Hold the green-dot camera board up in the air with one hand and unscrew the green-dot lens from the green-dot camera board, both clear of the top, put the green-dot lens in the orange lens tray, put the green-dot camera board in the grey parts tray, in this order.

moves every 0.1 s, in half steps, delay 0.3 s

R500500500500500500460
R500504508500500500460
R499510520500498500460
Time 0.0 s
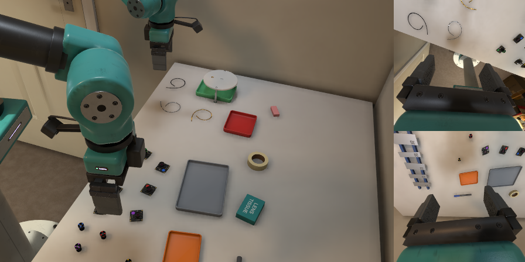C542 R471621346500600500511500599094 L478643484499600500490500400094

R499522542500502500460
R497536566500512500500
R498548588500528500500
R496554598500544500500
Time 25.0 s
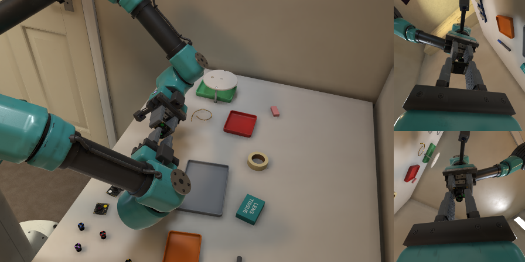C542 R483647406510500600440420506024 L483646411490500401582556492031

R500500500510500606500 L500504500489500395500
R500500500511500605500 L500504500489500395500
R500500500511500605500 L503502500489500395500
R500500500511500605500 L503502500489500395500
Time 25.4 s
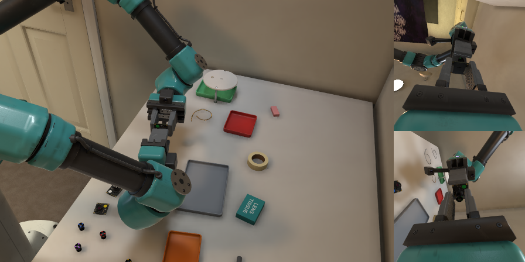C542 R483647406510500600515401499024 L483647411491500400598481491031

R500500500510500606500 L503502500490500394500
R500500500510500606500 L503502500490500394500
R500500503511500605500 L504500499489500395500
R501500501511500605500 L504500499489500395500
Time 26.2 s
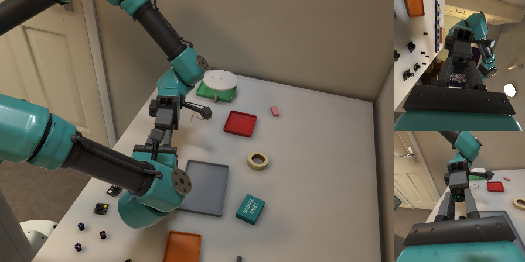C542 R483647406510500600598517491024 L484648411490500400479402502031

R500500500510500606500 L503498500489500395500
R500500500508500587476 L501498499492500413500
R500500500504500543500 L500498500496498457500
L500498500
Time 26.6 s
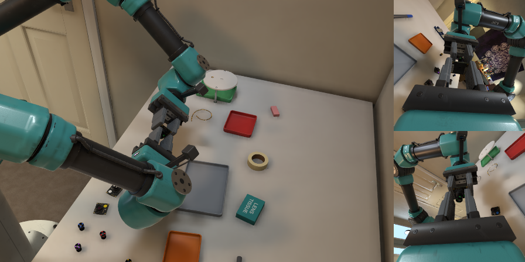C542 R483647406510500600556582495024 L484648411490499401416447509031

hold
L500500500500500500500
hold
R500500500498500480500 L500500500502500520500
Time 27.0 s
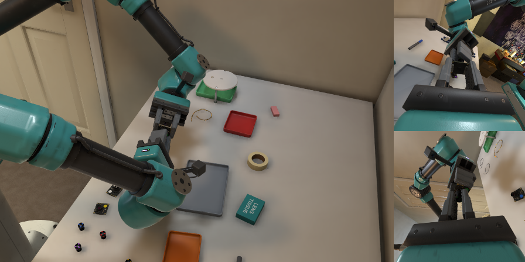C542 R483647406510500600530595497013 L485647411491500400404474509031

R500500500493500440500 L500502500507500560500
R500500500490500408500 L497502500510500592500
R500500500489500395500 L497502500511500605500
R500500500490500394500 L497502500511500605500
R500500500490500396500 L497502500510502604500
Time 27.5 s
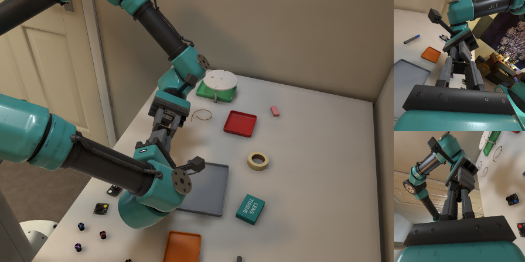C542 R483647406510500600557582495013 L484648411491500400416447508031

R500500500490502394500 L497502500511500605500
R501500501490500394500 L497500500511500605500
R500500500489500395500 L496500501511500605500
R500500500490500394500 L496500501511500608500
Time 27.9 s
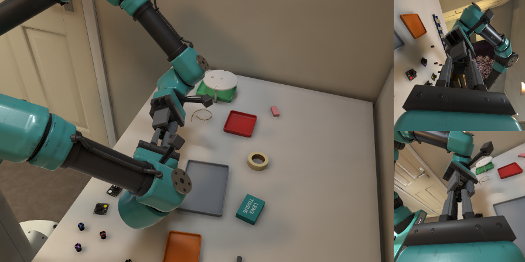C542 R483647406510500600598516490013 L484648411490499400479402503031

R500500500490500394500 L497498500511502605500
R500500500489500395500 L497498500510502604500
R500500500489500395500 L497496500511500605500
R500500500490500396500 L497496500511500605500
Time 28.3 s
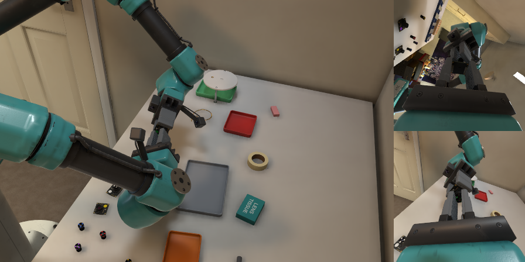C542 R483647406510500600580441492013 L483648411491500400555416495031

R500500500490500394500 L499496499510500606500
R500500500490500394500 L499496499511500605500
R500500500489500395500 L500496500511502605500
R500500500489500395500 L500498500510500604500
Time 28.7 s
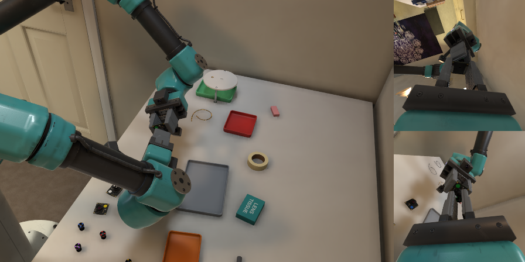C542 R483647406510500599514401498013 L483647411491500400598481491031

R500500500490498394500 L501498499510500606500
R501500499490498394500 L503498500510500606500
R501500499490500394500 L503498500511502605500
R499498499490500396500 L503498500511502605500
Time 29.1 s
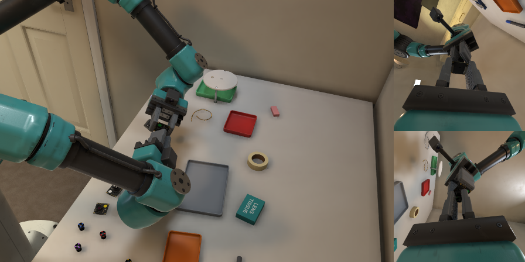C542 R483647406510500599439421506013 L483646411491500400583556492031

R500498497490500396500 L503498500511500605500
R500500497490500394500 L503500500511500605500
R500500497490500394500 L504502502513500606500
R500500497491500406500 L504502502510500595500
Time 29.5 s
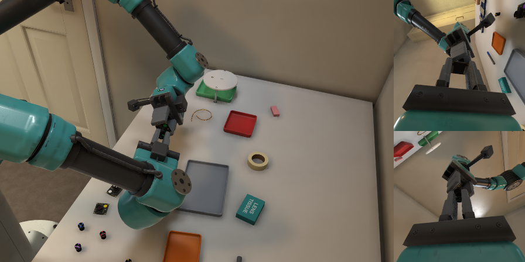C542 R483647406510500600401488510013 L483646411490500400518598498031

R500498497496500446500 L501500501504500554500
L501500501501500516500
R500500497500500497500
hold
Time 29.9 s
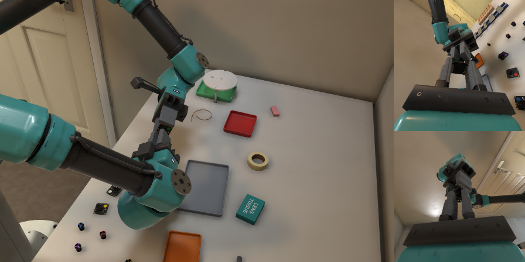C542 R483647406510500600417556508013 L484646411490500400449586505031

hold
R499500499504500545511 L500500503496500455500
R499500499509500591500 L497500503491500412500
R500500500510500606500 L497500503489500395500
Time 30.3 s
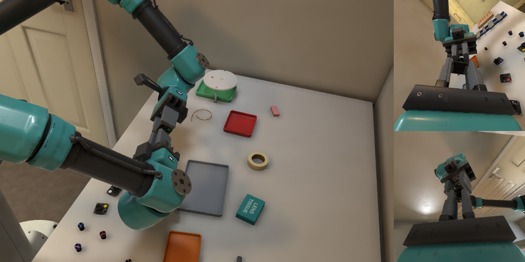C542 R483647405510500600419558508013 L484646411490499400447585505031

R501500501511500608500 L496500501487500394500
R501500501510500606500 L497500500489500395500
R500500500511500605500 L497500500489500395500
R500500500511500605500 L497502500489500395500
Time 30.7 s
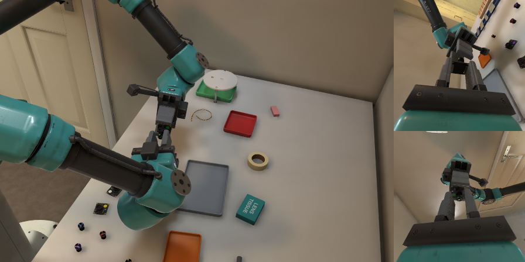C542 R483647405510500600400500510024 L484646411490500400506600499031

R500500500510500606500 L497502500487500394500
R500500500510500606500 L497502500487500394500
R500500500511500605500 L497504500487500396500
R500500500511500605500 L500504500490498396500
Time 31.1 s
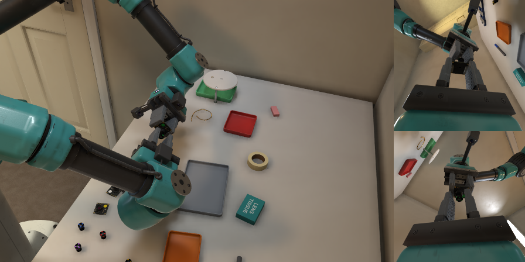C542 R483647405510500600431428507024 L483646411490500400575566492031

R501500501510500606500 L500504500489498395500
R500500503510500606500 L500504500489500395500
R500500500510500606500 L503504500489500392500
R500500500511500605500 L503502500489500395500
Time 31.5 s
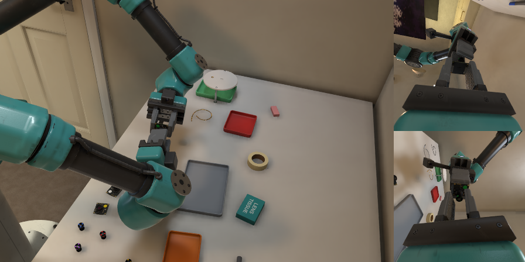C542 R483647405510500600502400500024 L483647411491500400599493491031

R500500500511500605500 L503502500489500395500
R500500500511500605500 L503502500489500395500
R500500500511500605500 L503502500489500395500
R500500500510500606500 L503502500489500395500
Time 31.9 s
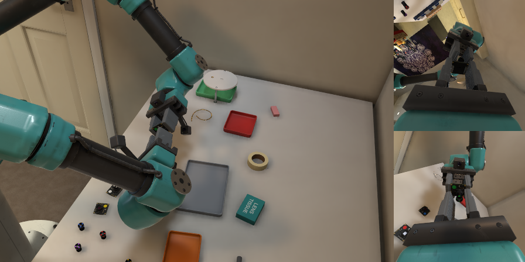C542 R483647406510500600573432493024 L483648411490500400564424494031

R500500500510500606500 L504500499490500394500
R500500500511500605500 L504498499490500394500
R501500501511500605500 L503498500489500395500
R501500501510500606500 L503498500489500395500
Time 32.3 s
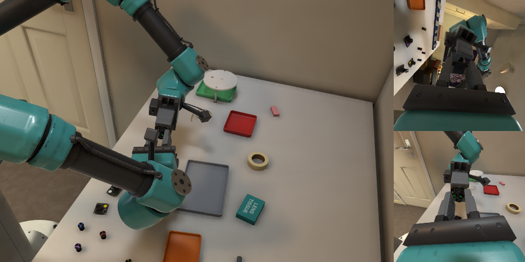C542 R483647406510500600599505490024 L484648411490500400491400501031

R499500501510500604500 L503496500489500395500
R499500501510500604476 L501496499487500396500
R500500500507500571500 L500498500492500430500
R500500500502500528500 L500500500498500472500
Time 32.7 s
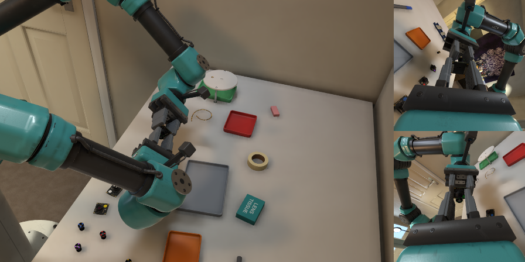C542 R484647406510500600566575494024 L484648411490500400423437508031

hold
R500500500500500497500 L500500500500500503500
R500500500497500465500 L500502500503500535500
R500500500492500422500 L500502500509500577500
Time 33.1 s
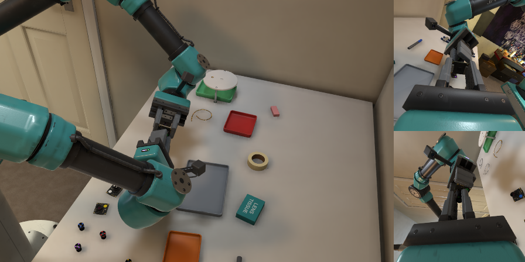C542 R483647406510500600530595497013 L484647411490500400404474510031

R500500500490500399500 L499502501511500599500
R500500500490500394500 L497502500511500605500
R500500500490500394500 L497502500511500605500
R501500499489500395500 L497502500511500605500
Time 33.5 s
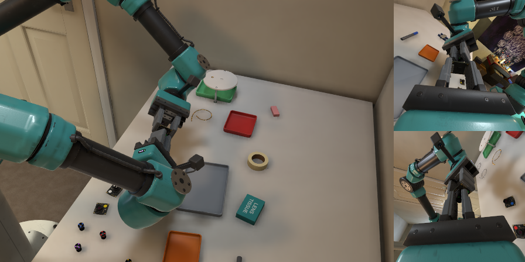C542 R483647406510500600563577494012 L484648411490500401420441508031

R500500500489500395500 L496500501511500605500
R500500500489500395500 L496500501511500605500
R500500500490500394500 L496500501510500606500
R501500499490500394500 L497500500510502606500
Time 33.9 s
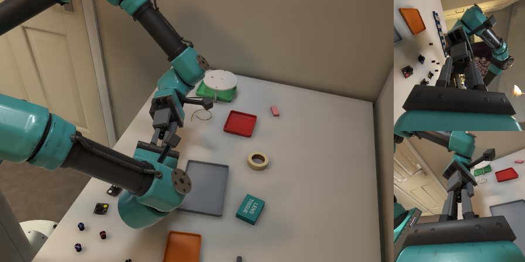C542 R483647406510500600599509490012 L484648411491500400486401501031

R501500499490500394500 L497498500511502605500
R499500499490500396500 L497498500511500605500
R499500499490500394500 L496496501511500605500
R500500500489500392500 L499496501511502605500
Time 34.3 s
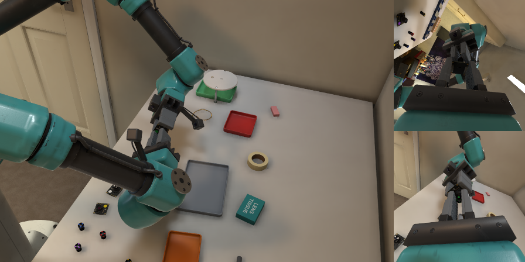C542 R483647406510500599575435492012 L483648411490500400561421494031

R501500499489500395500 L499496501511500605500
R501500499489500395500 L500496500511500608500
R500500500490500396500 L500496500511500605500
R499500499489500395500 L500498500510500604500
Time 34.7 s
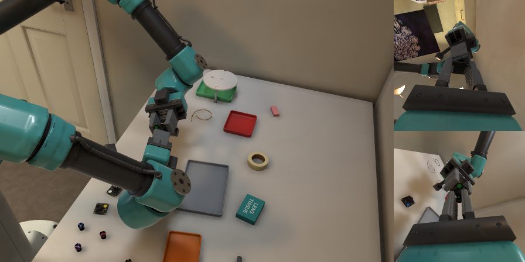C542 R483647406510500599505400499012 L483647411490500400599488490031

R500500497489500395500 L500498500510500604500
R500500497490498394500 L503498500510502606500
R500500497492498395500 L504498502511502605500
R500498497492500395500 L504498502511500605500
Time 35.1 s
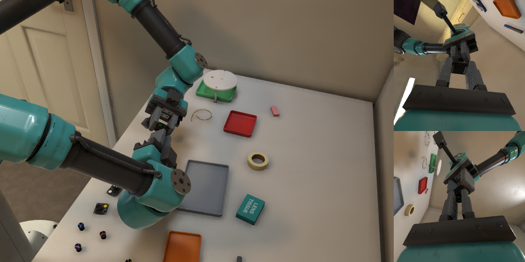C542 R483647406510501599433426507012 L483646411491500400578563493031

R500498497490500394500 L504500502513500606500
R500500497490500394500 L504500502513500606500
R499500496489500395500 L504502502511500605500
R500500497492500422500 L503502500508500578500
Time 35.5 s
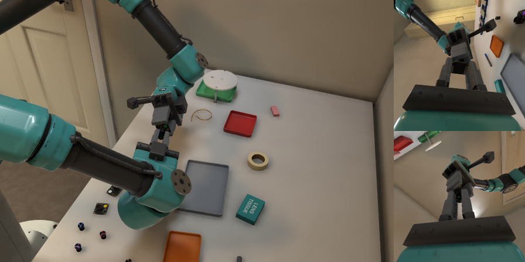C542 R483647406510500600401496510012 L483646411490500400509600499031

R500500500497500465500 L500500500503500535500
R500500500500500492500
hold
R500500500 L500500500500500500500
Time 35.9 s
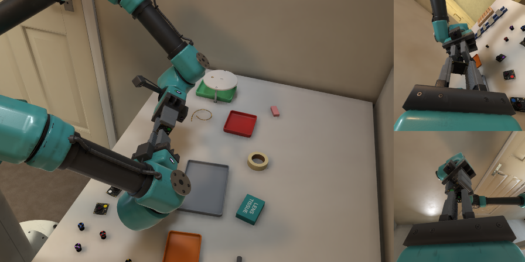C542 R483647405510500600418557508012 L484646411490500400448585505031

R500500497
R499500493
R501504469494500500500
R503510439487500501500
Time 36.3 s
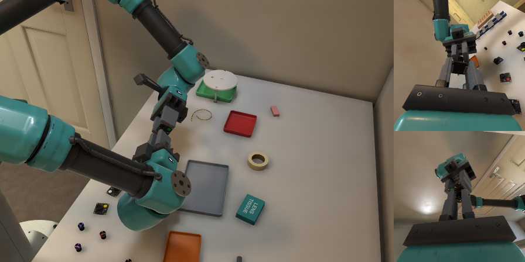C542 R483647405510500600419558508012 L484646411490500400447585505031

R511522415464502509500
R521536409434502521500
R528540407417504523500
R531542410413506519500
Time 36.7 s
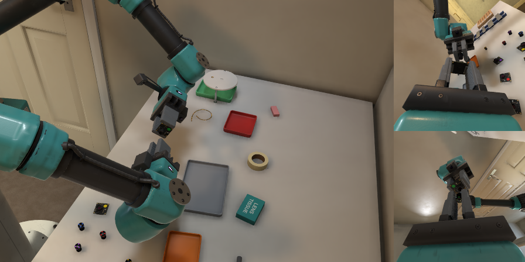C542 R484650393510512599417556501012 L484646411490500400447585505031

R531540416415506515500
R531542419416504510500
R529542420418500506500
R526550429419498505500
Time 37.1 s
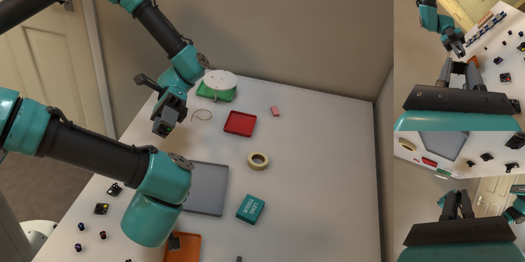C542 R490659374506567574410535476012 L484646411490500400447585505031

R522558438424494504500
R517574457436490502500
R512588469449486501500
R505582485467488501500
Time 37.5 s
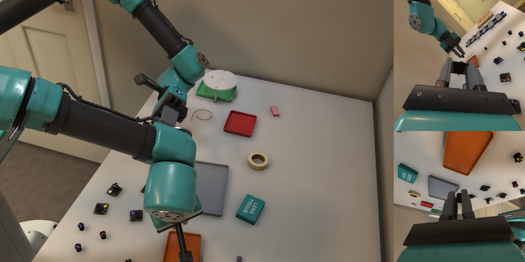C542 R495669358502597525409512459012 L484646411490500400447585505031

R502564496
R500542500497498500500
R499522501
R499508501
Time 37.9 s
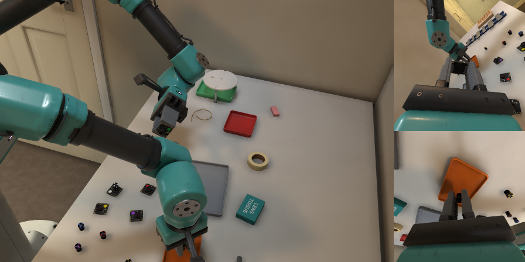C542 R497685353500600500413500451012 L484646411490500400447585505031

hold
hold
R500500500
R500500500500500500516
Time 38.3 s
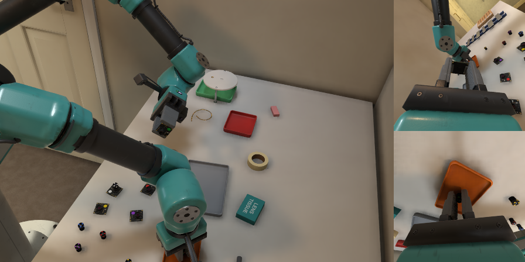C542 R497688353500600500413500451012 L484646411490500400447585505031

hold
hold
hold
R500498500
R500486500
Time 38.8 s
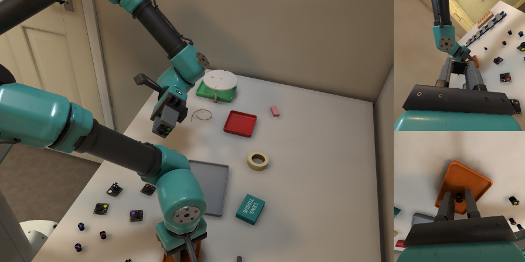C542 R497688353500600500413500451028 L484646411490500400447585505031

R500466500
R500436508516508499500
R497410517534516498500
R491408534552516497500
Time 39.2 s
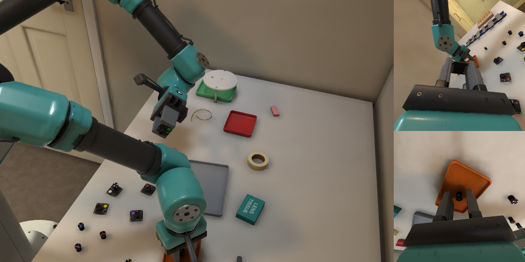C542 R497685353500600500413500451028 L484646411490500400447585505031

R484422551565514499500
R480438563572510498500
R475446576575504495500
R474454586578500495500
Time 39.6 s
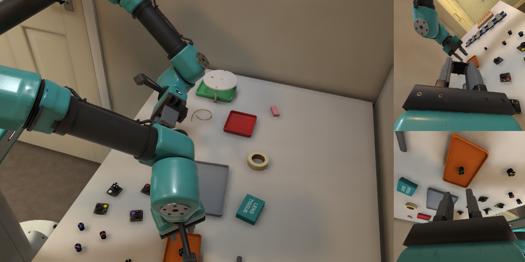C542 R495667360503594534408516464028 L484646411490500400447585505031

R471454591584498492500
R468454594587498490500
R469454601588498485500
R473456611590496481500
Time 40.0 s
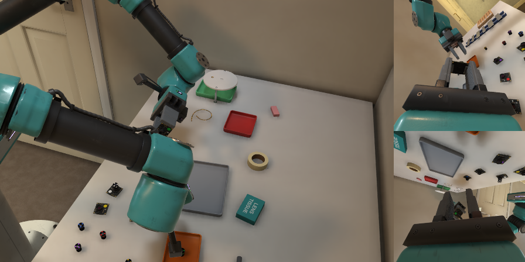C542 R489657378507561579409536481028 L484646411490500400447585505031

R482466603571498485500
R495480582537500493500
R500492552513500499500 L500500500
R501500533504500502472
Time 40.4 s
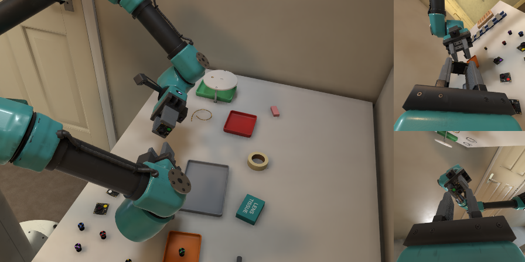C542 R484648401510506599414550506028 L484646411490500400447585505031

R501502513
R500500506
hold
hold
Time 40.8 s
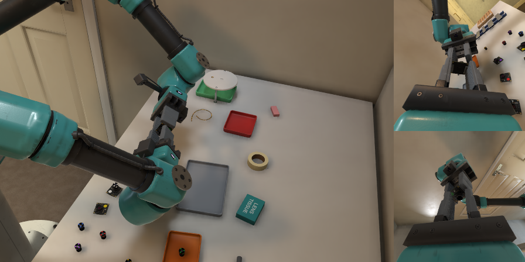C542 R484647409510500599414550509016 L484646411490500400447585505031

hold
L501500499501500501517
hold
hold
hold
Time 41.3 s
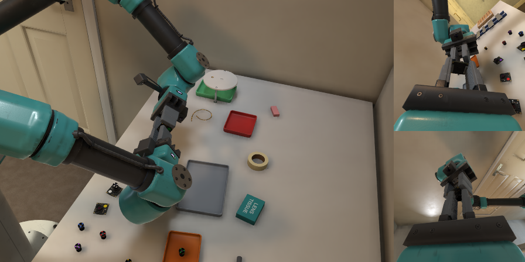C542 R484647409510500599414550509013 L484646411490500400447585505033

R500500497 L498498507
R500500492 L498492532500500497500
R503504483497500500500 L498484559499500493500
R525518471479500504500 L498478585499500490500
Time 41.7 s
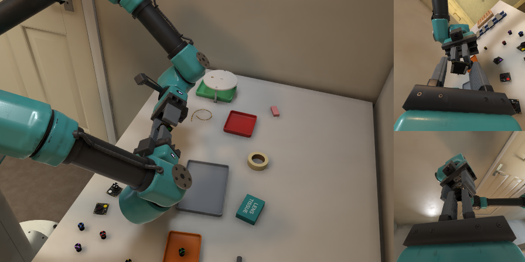C542 R484647409510500600414550509013 L484646412490500400447585505048

R546532464457500510500 L497476599497500489500
R556540480437502515500 L499474598499500487500
R559544502420504518500 L499476589499500487500
R558542511415504512500 L496480578499502490500
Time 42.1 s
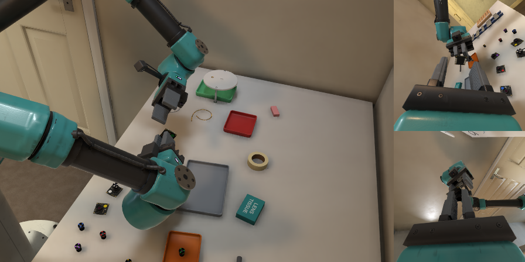C542 R488650403509516598412548501013 L483642428491500400453588504048

R553540510418500506500 L498484565497502491500
R548542507421498503500 L499486551499500493500
R542548507419496502500 L501492527
R538554502419496502500
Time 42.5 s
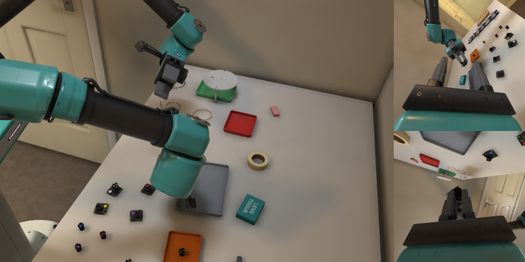C542 R500660403506568573408532477013 L483637446490500400460592504048

R530566499421496503500
R523578495422498505500
R514580498445500503500 L500500500
R506576500
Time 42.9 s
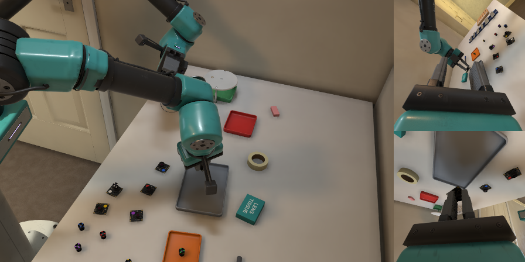C542 R508671403501597524409511461013 L483636449491500400461592503048

R500554500494498500500
R500528503
R500510503
hold
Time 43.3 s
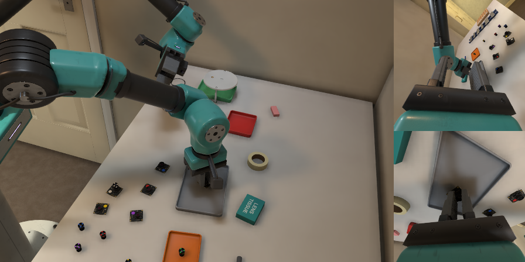C542 R510686403500600500409500459013 L483636449491500400461592503048

hold
R500500500500500500517
hold
hold
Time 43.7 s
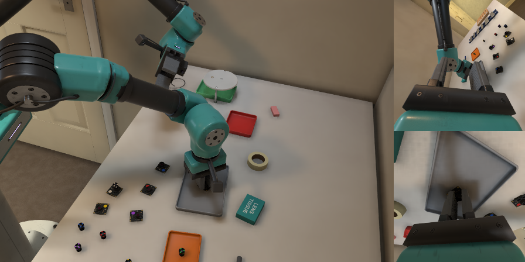C542 R510688403500600500409500458013 L483636449491500400461592503048

hold
R500498500
R499476499
R497446500500502500500
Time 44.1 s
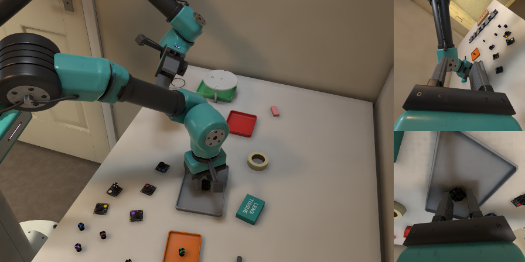C542 R510688403500600500409500458030 L483636449491500400461592503048

R487414501
R473394503
R466400502
R469424502500498500500
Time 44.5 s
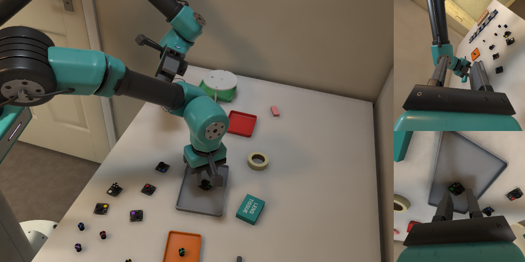C542 R509677403500600500409500459030 L483636449491500400461592503048

R480458502
R490484501
hold
R500500500
